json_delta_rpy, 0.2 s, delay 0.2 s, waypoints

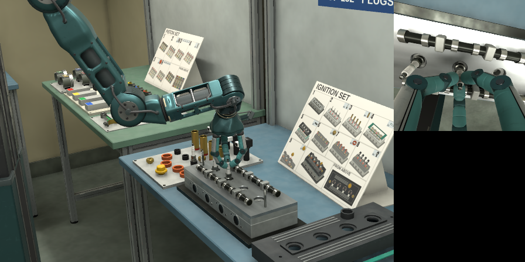R 501 28 115, 0 0 -100, -4 -100 0, 6, tips 0 -10 150, 10 6 150, -11 6 151. Base. Camera 180 -1392 715, 16 93 -33, 98 -18 -6

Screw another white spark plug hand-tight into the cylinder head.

{"arm": {"position": {"x": -1.0, "y": 0.1, "z": 0.6}, "rotation": {"roll": -0.2, "pitch": -0.2, "yaw": -55.6}, "grip": 0.00, "thumb": {"thumb_x": 0.0, "thumb_y": 5.8, "thumb_z": -3.7}, "index": {"index_x": -10.8, "index_y": -6.1, "index_z": -6.2}, "middle": {"middle_x": 12.7, "middle_y": -7.2, "middle_z": -8.0}}}
